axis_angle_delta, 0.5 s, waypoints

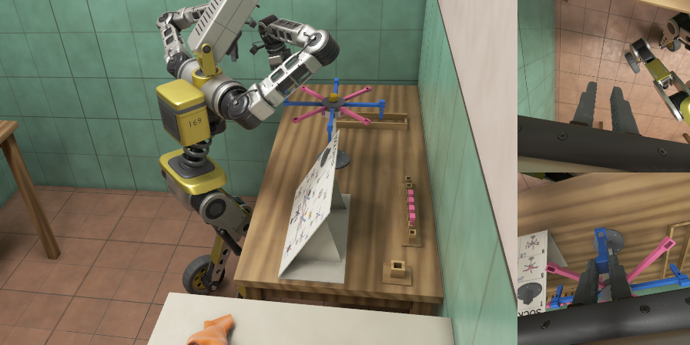R 309 -66 330, 15 -14 -98, 69 72 0, 15. L 304 276 316, 0 0 -100, -73 -69 0, 20. Base. Camera -673 -1497 1165, 41 71 -58, 83 -55 -8

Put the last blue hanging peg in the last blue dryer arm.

right position: -0.3 0.1 -1.2; rotation: 0.51 0.85 0.13 0.1; gripper: 0.0
left position: 0.0 0.0 0.0
base: 0.0 0.0 0.0
